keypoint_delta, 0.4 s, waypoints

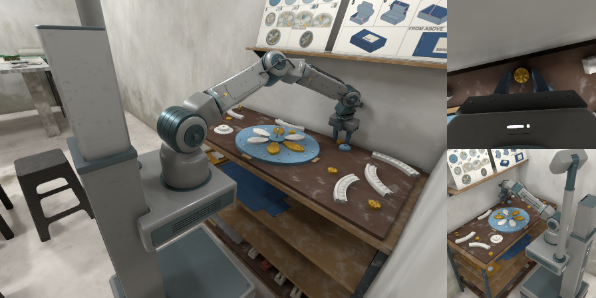R 555 425 875, 26 95 18, 56 0 -83, 45. Base. Camera 458, 1 49 87, 100 -2 0

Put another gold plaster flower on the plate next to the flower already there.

R500498500513501481487500520 B500500500
